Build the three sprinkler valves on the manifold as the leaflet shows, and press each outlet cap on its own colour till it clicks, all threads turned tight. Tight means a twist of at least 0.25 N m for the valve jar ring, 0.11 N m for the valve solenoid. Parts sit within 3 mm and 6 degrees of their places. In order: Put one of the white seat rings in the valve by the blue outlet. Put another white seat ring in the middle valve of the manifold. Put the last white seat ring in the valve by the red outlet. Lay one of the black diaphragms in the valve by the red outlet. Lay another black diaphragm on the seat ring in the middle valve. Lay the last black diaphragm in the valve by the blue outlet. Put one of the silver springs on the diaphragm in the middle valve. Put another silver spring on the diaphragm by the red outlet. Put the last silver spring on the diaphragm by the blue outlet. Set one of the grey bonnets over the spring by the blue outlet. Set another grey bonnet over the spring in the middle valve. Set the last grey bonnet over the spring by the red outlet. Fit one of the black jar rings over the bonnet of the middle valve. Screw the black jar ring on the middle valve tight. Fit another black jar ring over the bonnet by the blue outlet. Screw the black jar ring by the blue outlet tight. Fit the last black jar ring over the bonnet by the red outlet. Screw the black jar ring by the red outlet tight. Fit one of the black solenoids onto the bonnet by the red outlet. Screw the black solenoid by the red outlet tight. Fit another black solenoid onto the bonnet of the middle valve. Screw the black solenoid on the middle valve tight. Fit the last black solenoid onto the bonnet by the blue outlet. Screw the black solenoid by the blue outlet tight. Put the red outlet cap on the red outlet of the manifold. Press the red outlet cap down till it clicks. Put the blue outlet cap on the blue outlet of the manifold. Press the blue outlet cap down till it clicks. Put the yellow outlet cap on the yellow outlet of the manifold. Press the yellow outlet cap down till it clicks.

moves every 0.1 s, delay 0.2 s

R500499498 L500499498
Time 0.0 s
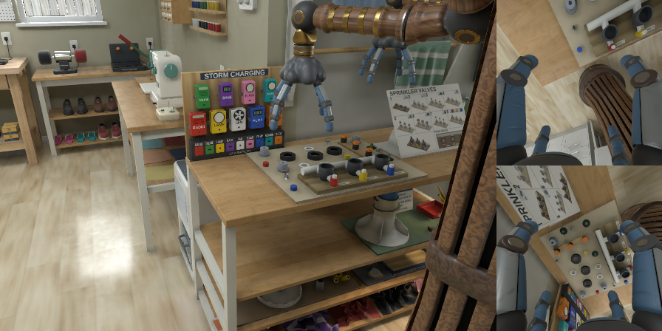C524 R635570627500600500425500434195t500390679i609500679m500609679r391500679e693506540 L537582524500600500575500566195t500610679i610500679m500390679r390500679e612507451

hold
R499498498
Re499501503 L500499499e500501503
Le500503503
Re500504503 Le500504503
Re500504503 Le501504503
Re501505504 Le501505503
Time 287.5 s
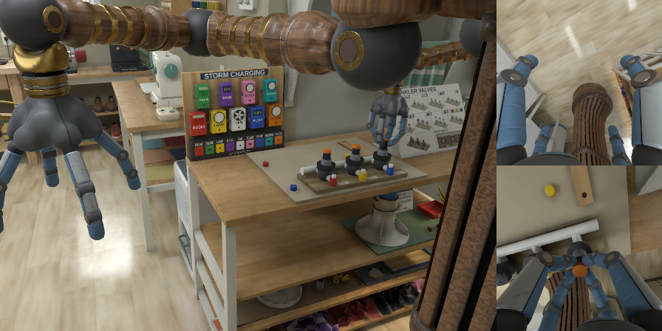C524 R627622583499600500573500431023t500479678i522499678m501522679r480501679e721522547 L425577387500600499435501576195t500610679i610500679m500390679r390500679e471518478

R499499498500548499500i486501493
R500499498500548500500m498485492
R500499498500548500500
R500499498500548500500
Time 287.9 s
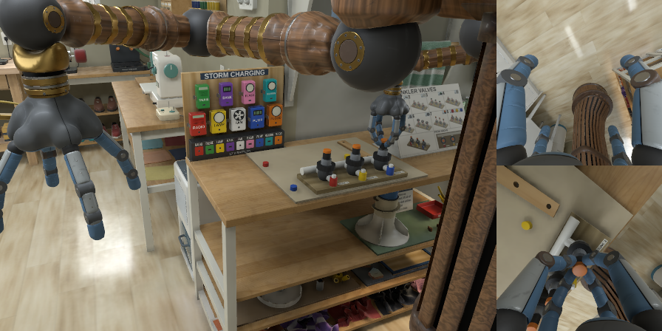C524 R627623584500600500508500400022t500479678i522499678m501521679r480500679e722529546 L425577387500600499435501576195t500610679i610500679m500390679r390500679e471518478

R499499498500548500500
R499499498500548499500
R499499498500548499500e496519498
R499499497500549500500
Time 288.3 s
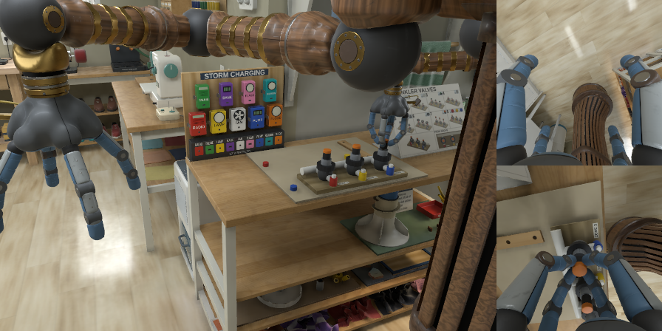C524 R627623584499600500446500416022t500479679i522499678m501521679r480500679e722538542 L425577387500600499435501576195t500610679i610500679m500390679r390500679e471518478

R499499497500549500500
R499499497500548500500
R499499498500547500500e495522496
R499499498500548500500
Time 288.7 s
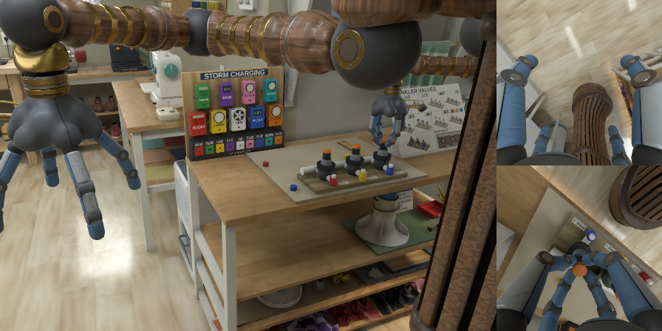C524 R627623584500600501401500485022t500479679i522499678m500521679r480500679e721548539 L425577387500600499435501576195t500610679i610500679m500390679r390500679e471518478

R499499498500549500500
R499499498500549501500e492525493
R499499498500549501500
R498499498500550500500
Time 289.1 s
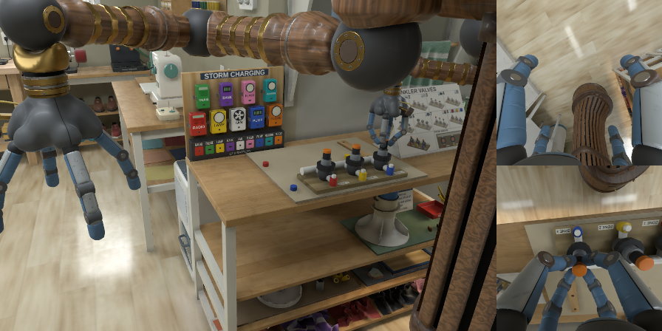C524 R627623584501600500417501556022t500479679i522499678m500521679r480500679e719559536 L425577387500600499435501576195t500610679i610500679m500390679r390500679e471518478

R498499498500550500500
R498499498500550500500e486528492
R498499498500550500500
R498499498500551500500e483528492
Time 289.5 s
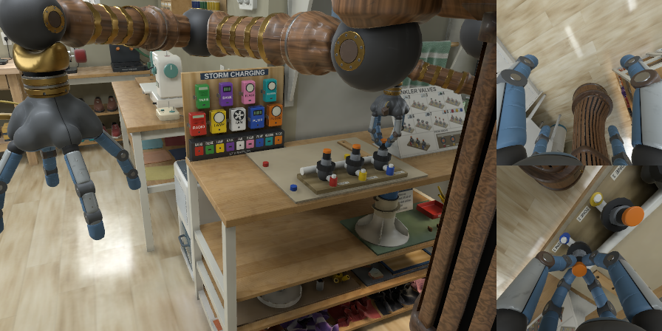C524 R627623584501600500471500596022t500479679i521499678m500521679r480500679e715571532 L425576387500600499435501576195t500610679i610500679m500390679r390500679e471518478

R498499498501552500500
R498499498501551500500
R499499499500549500500e480526492
R499499499500547500500i488500493m500485492e488513497
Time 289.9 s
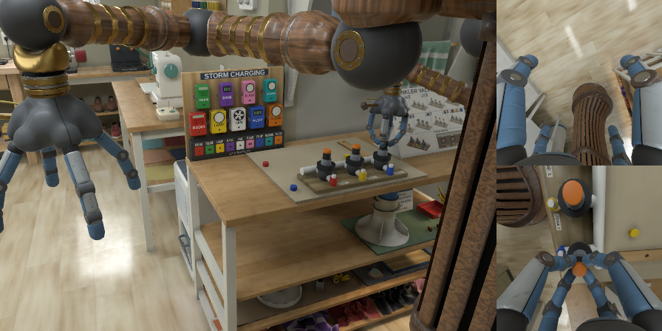C524 R627623583500600499547501588022t500479678i521500678m500521679r480500679e709583527 L425577387500600499435501576195t500610679i610500679m500390679r390500679e471518478

R499499499501535500500t500504498i494500497m500493497r507500497e497502501
R499499499501517500500t500499500i500501500m499500500r499500500e503495504
R499499499500497500500i501500500m500501500e512482509
R499499499500480500500t500498500i501500500m500501500r499500500e515476511
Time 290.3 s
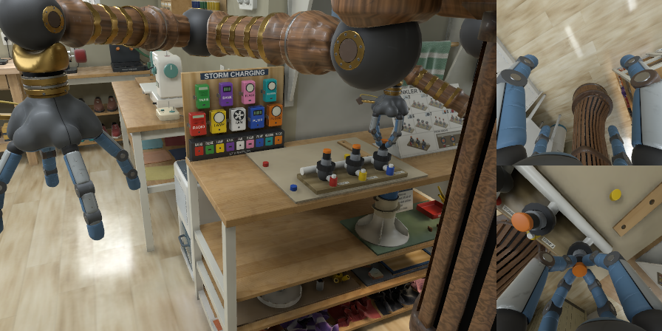C524 R627623583500600499595500530023t500480678i522500678m500522679r480501679e704590524 L425577387500600499435501576195t500610679i610500679m500390679r390500679e471518478

R500499499500472500500t500498500i502499500m500501500r498500500
R500499498500470501500t500497500i503499500m501502499r497500499
R500499499500464501500t500496500i504500500m501504499r494500499e512478510
R500498499500456500500t500496500r496500499
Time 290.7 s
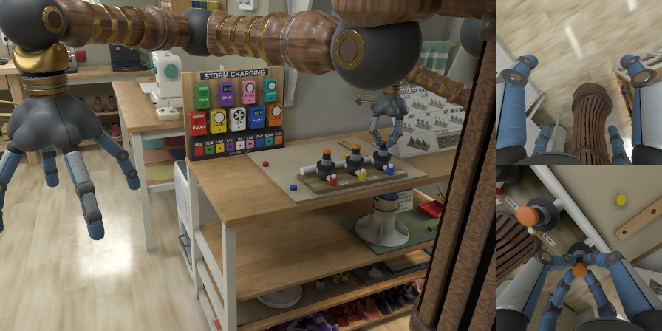C524 R627623583501600499587500550028t500477679i523500678m499525680r477500680e709582527 L425577387500600499435501576195t500610679i610500679m500390679r390500679e471518478

R500498499500451500500r497500500
R500499499500450501500m500501500e512471511
R500499498500450501500
R501499498500450500500
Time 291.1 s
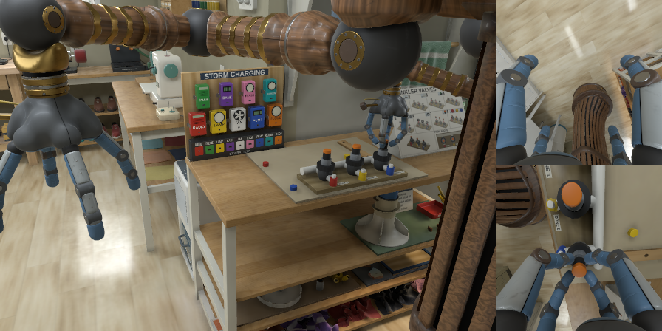C524 R627623583501600500539500592036t500473679i527500678m500528679r472500679e715572532 L425577387500600499435501576195t500610679i610500679m500390679r390500679e471518478

R501499499500450500500e507473511
R500499499500450500500
R500498499500451500500
R500498499500452500500
